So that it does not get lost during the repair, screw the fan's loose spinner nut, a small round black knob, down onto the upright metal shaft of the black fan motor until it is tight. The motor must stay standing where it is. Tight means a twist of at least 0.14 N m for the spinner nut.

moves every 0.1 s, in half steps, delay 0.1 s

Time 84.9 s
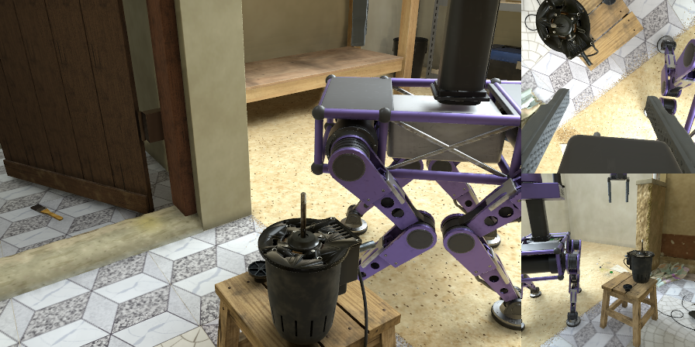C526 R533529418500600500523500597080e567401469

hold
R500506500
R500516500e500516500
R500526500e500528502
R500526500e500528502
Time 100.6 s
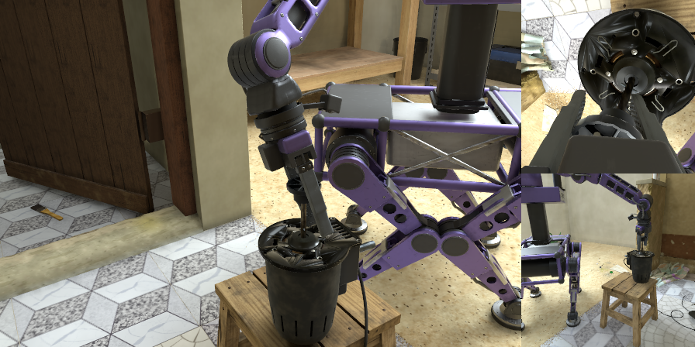C526 R517591390532593482472528592047e544491463

R495502497496502511500
R491502496494504518500
R489502494492506522500
R486502493491508524500
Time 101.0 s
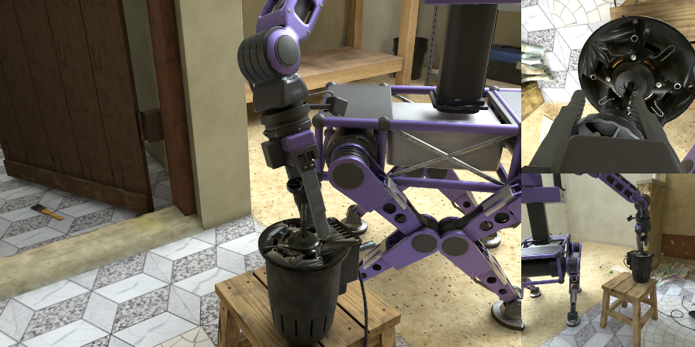C526 R516591389521595478472528592047e540479464

R484500493491508526506
R484500491491506524500
R486498491492504518500
R490496494492502510500
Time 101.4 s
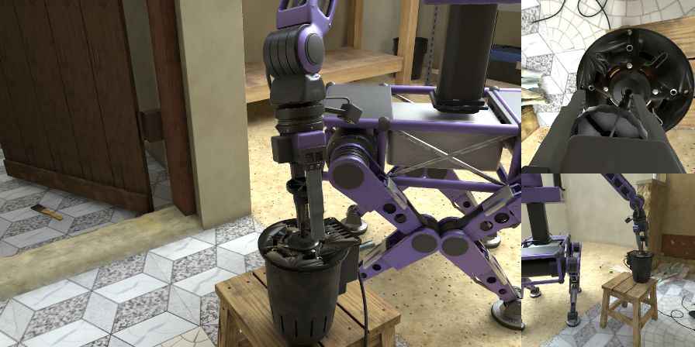C526 R514592389507596474473526593047e540472463

R493496495495502505515
R493496495498514500500
R494500499501530496500
R498502502504550491500
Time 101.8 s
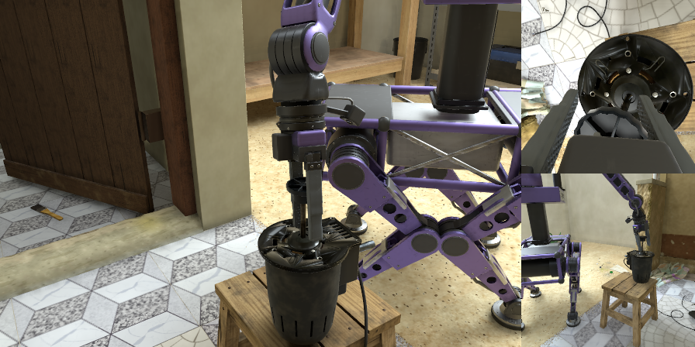C526 R512591388503596474480526594062e541469462

R498502502505564487500
R498500500503570485500
R498500500499572484500
R497498497495572485500
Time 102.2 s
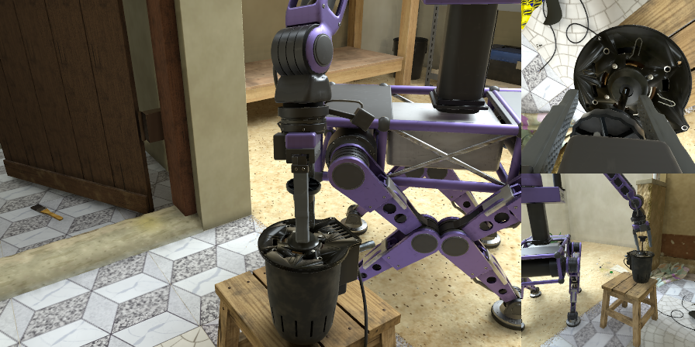C526 R512592389501597475528523593062e545468458

R495500497491570488500
R495498495488570490500
R492498493486568493500
R490498494489556496500
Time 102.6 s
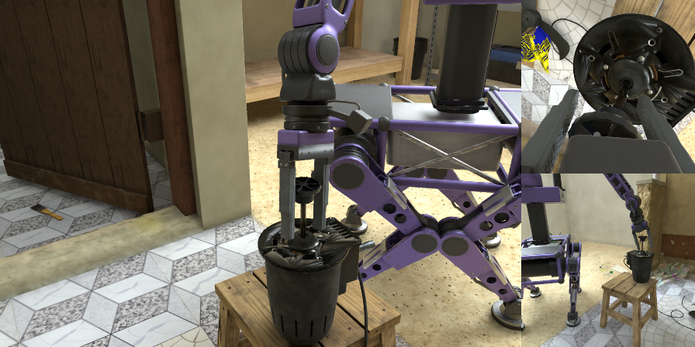C526 R511591388494595469573525563062e547465456

R493500497491540498500
R498498498496522499500
hold
R500500500
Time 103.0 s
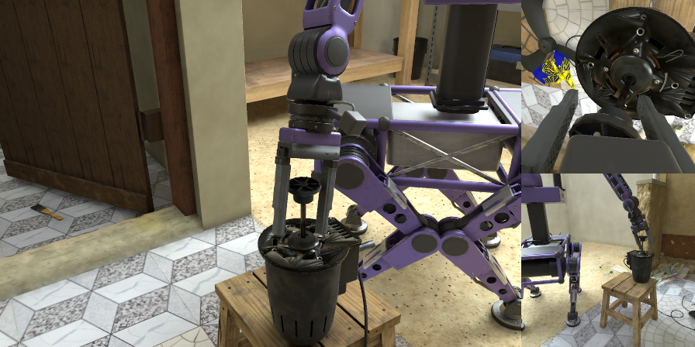C526 R509591387488594467587526541062e550463454

hold
hold
hold
R496500501498512502492
R494500501498522502483
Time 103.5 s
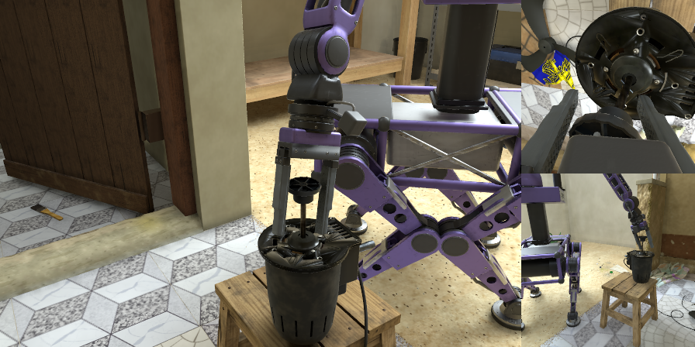C526 R509591387487593467588526540061e550463454

R496500501
R498502502502506500500
R499502504507504503500
R498504509511504504497
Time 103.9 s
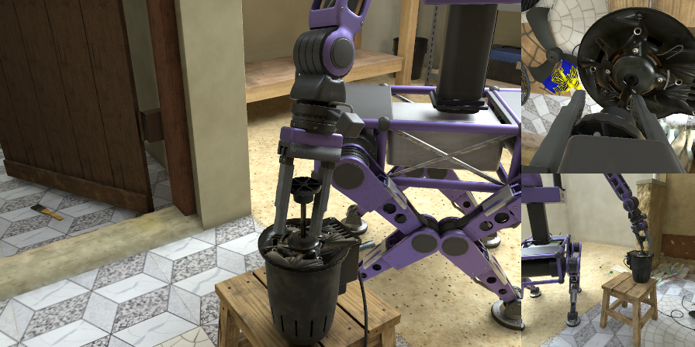C526 R508591387483593469591527532047e553463452

R497504513517504504500
R495504515522506508500
R494504518524508509500
R492504520527508511500
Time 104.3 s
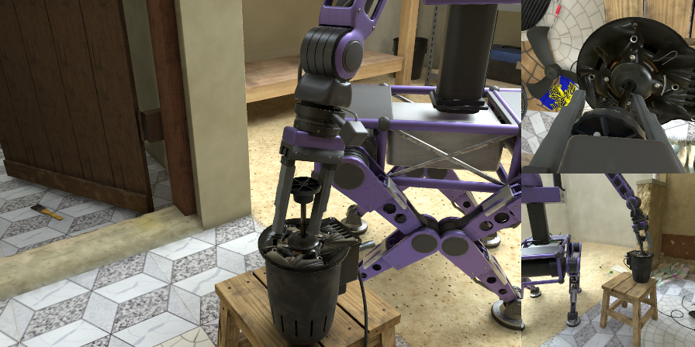C526 R508591389479596481591526532047e561466447

R492502518523506511500
R495502515516504509500
R496500511511502506500
R497500505505496503515
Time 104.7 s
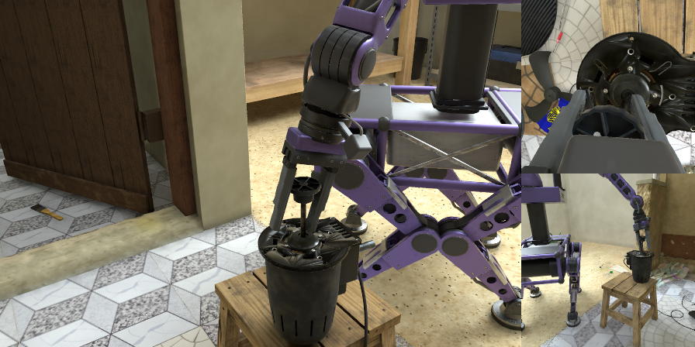C526 R507591391474596494591527531047e569471443

R502502500500480498500
R507502496497462495500
R512500489494440491500
R515500486491422488500
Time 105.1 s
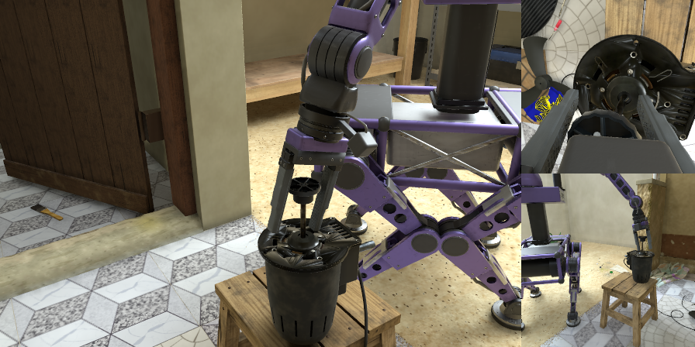C526 R508592391478597489583525549062e567469444

R517500486491412486500
R518498488491412486500
R519496492493412485500
R520496498493412485500
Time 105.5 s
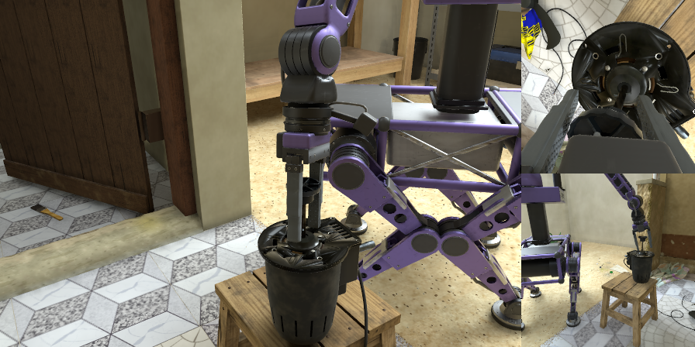C526 R512592389500597475540523589062e549467454

R519498504492412483500
R518498506494416483500
R514500507497434488500
R510500506498454492500
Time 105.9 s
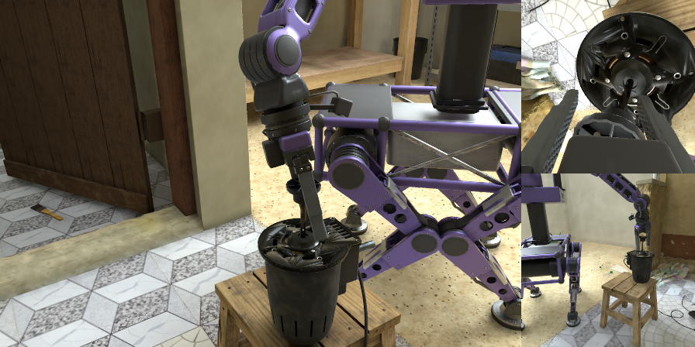C526 R516591389526594479483526595062e542480462

R507498505499470494500
hold
R502500502
hold
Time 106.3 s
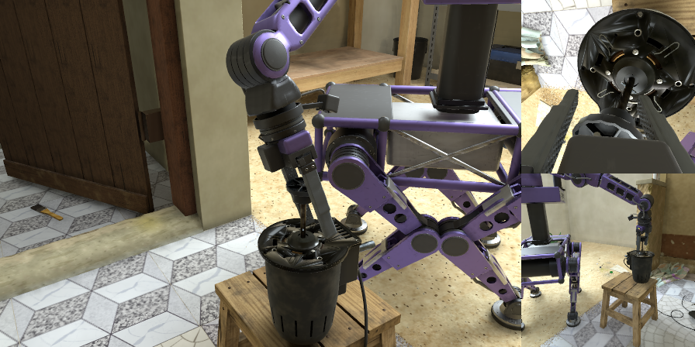C526 R517591390533593483467528590062e547495462

hold
hold
R500500500500500500483
hold
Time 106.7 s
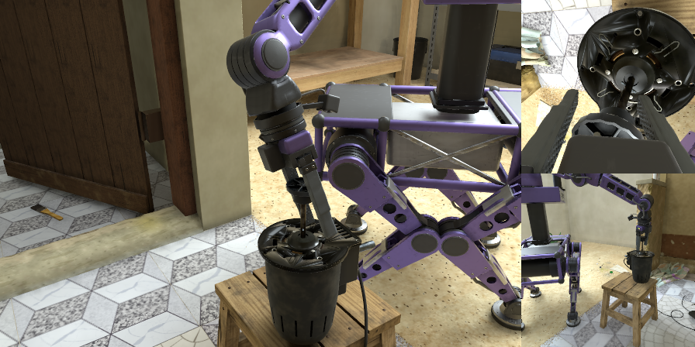C526 R517591390533593483467528590060e547494462

hold
hold
R497502497498500502500
R495502495495502507497
R491502496495504513500
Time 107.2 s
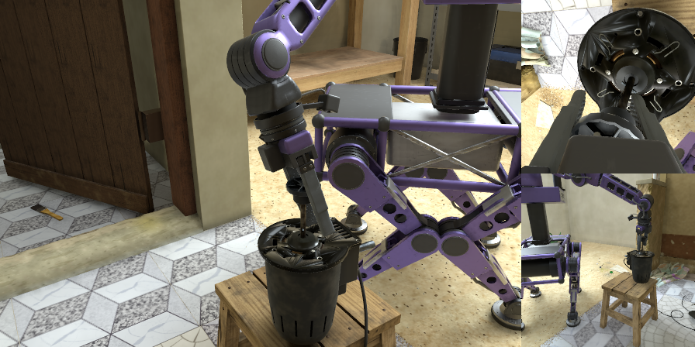C526 R517591389531593482467528590047e545490462

R489504496492506520500
R486502493491508524500
R486500493491508524500
R484500491489506525500
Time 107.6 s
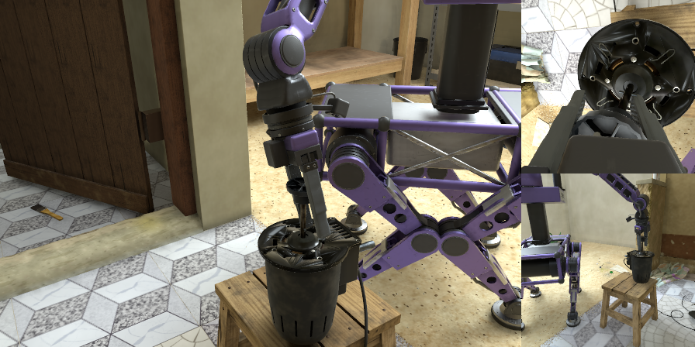C526 R516592389520595478468528591047e542478462

R486498491490504521500
R490496492490502512500
hold
R495496495
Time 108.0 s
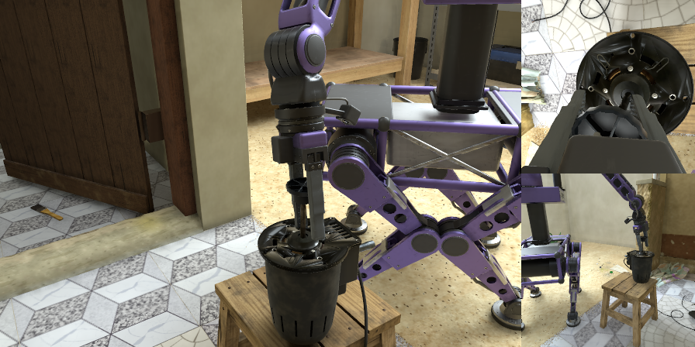C526 R513592389506596474468527591047e542470461

hold
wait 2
R495496495498510500515
R491496496500526498500
R494498499503544493500
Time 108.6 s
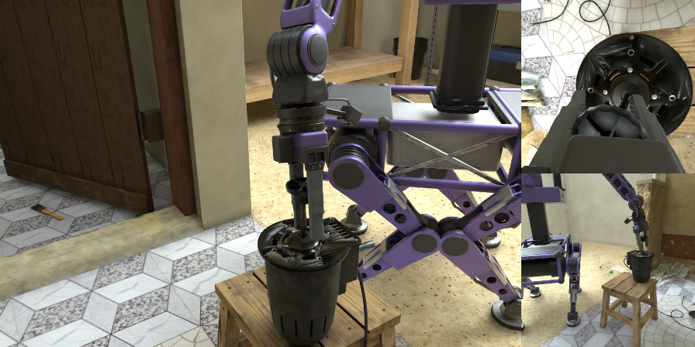C526 R513592388504596474470526592051e543469460

R497502503503564487500
R497502503503576485500
R496500501501580484500
R498500498497580484500
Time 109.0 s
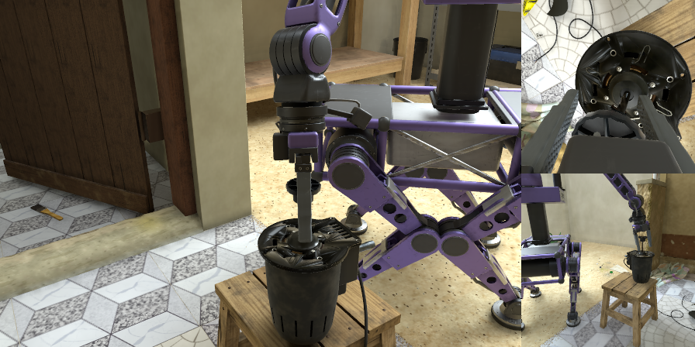C526 R511592389501597475514525596062e546468457

R497500497493580485500
R495500495489578488500
R491498496486578493500
R491496496487570497500
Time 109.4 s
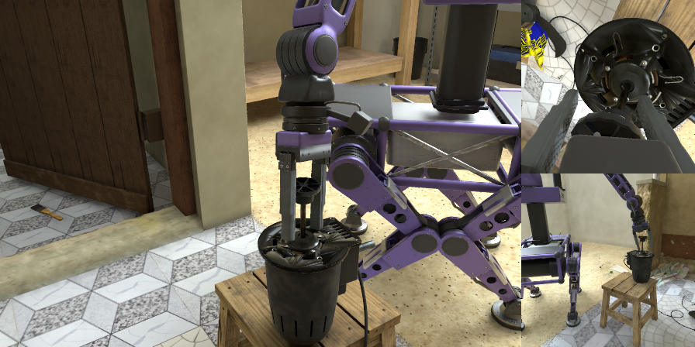C526 R510592388495596472568524569062e550466454

R493498497489554498500
R494500499492534500500
R496500499496516501500
hold
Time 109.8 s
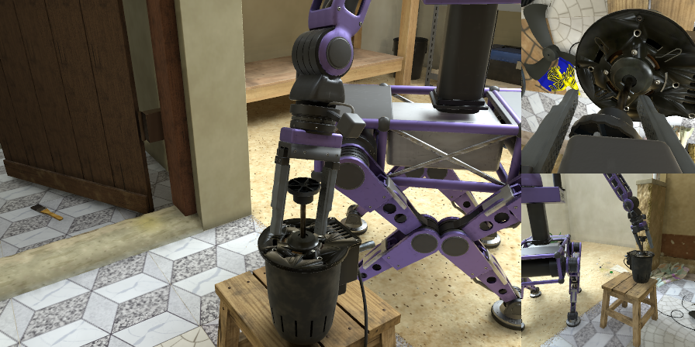C526 R508591387483593468591527532062e554463451

hold
hold
R500500500500498500483
hold
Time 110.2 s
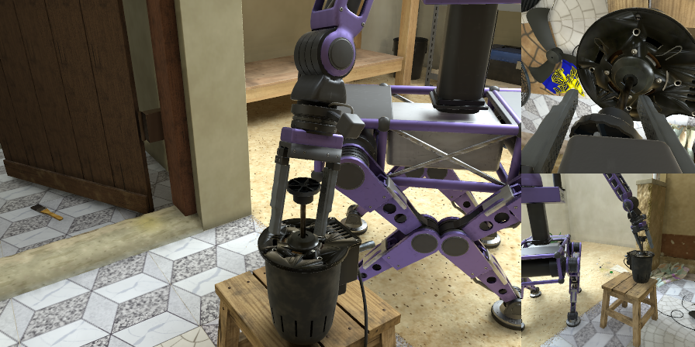C526 R508591387483593468591527532062e555463451

hold
hold
R503500503504500501500
R499502506509502502497
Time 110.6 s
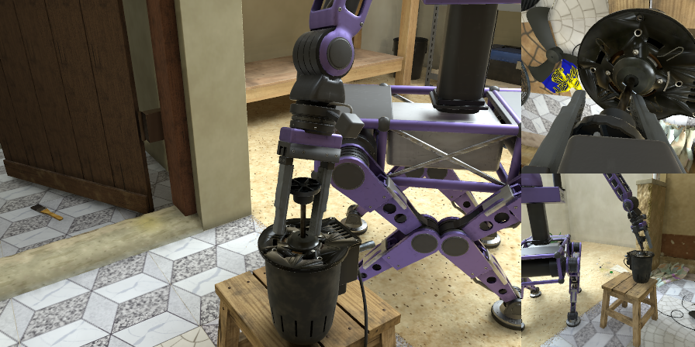C526 R508591387483594469590527533047e555463450

R498502509513504505500
R497502513520506508500
R493502516524508509500
R490502519527508513500
